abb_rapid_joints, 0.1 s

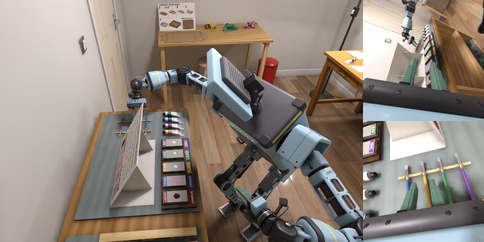R joints 129 90 -96 79 -45 75 -79, 487 -545 66, 34 62 -71, 87 -49 0, 26. L joints 70 72 -24 114 -29 71 -149, 416 231 192, -13 -97 -21, -12 22 -97, 28. Torso joints 258. Base. Camera 887 565 972, -42 -65 -63, -83 55 -1
T_ROB_R: MoveAbsJ [128.7,89.7,-96.4,78.7,-45.2,74.7,-79.4], vmax, fine, tool0;
T_ROB_R: g_MoveTo 25.9;
T_ROB_L: MoveAbsJ [69.9,71.5,-23.8,114.3,-28.9,71.1,-149.2], vmax, fine, tool0;
T_ROB_L: g_MoveTo 28.1;
Set_torso [258.3];
Set_base [0.0,0.0,0.0];

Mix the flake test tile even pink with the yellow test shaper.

T_ROB_R: MoveAbsJ [128.1,89.5,-96.7,78.8,-45.0,73.8,-79.7], vmax, fine, tool0;
